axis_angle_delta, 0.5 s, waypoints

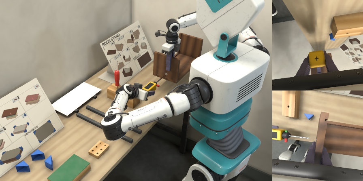R 477 -112 1003, 0 0 -100, 25 -97 0, 16. L 439 84 949, 22 -84 -50, 97 26 0, 42. Base. Camera -538 1021 1947, 61 -53 -59, -65 -76 0

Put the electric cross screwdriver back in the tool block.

right position: 0.0 -0.1 0.4; rotation: -0.92 -0.40 0.02 2.7; gripper: 0.0
left position: 2.8 2.0 3.8; rotation: 0.69 -0.68 -0.27 26.6; gripper: 3.2
base: 0.0 0.0 0.0
